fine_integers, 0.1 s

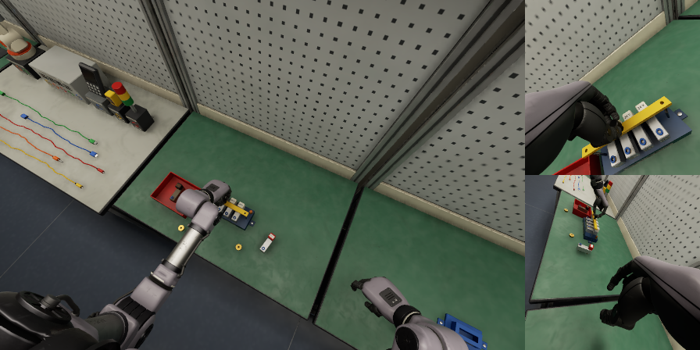R 338 -235 1048, 0 0 -100, 57 82 0, 21, tips 15 21 124, 23 72 125, 5 43 74, -11 40 66, -27 37 59. L 419 309 952, -1 0 -100, -100 -1 1, 10, tips 15 -35 124, 22 -60 125, 5 -60 125, -12 -42 56, -28 -39 51. Base. Camera 215 29 1806, 39 21 -90, 47 -88 0
33764,-23518,104837,-9378,-29954,-4,2110,1488,2124,12440,2269,7162,12547,500,4307,7392,-1134,4034,6567,-2698,3728,5939,41871,30915,95179,22250,-22011,-105,965,1494,-3513,12401,2160,-5999,12506,500,-5956,12479,-1170,-4213,5594,-2754,-3923,5113,0,0,0

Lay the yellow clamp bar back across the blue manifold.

33779,-23535,104865,-9378,-29955,-4,2100,1455,2110,12437,2216,7098,12542,500,4323,7349,-1156,4050,6512,-2699,3727,5947,41847,30959,94979,22251,-22012,-106,0,1764,-5388,11703,2061,-5014,12215,500,-5081,12098,-1147,-4133,5641,-2731,-3931,5106,0,10,0
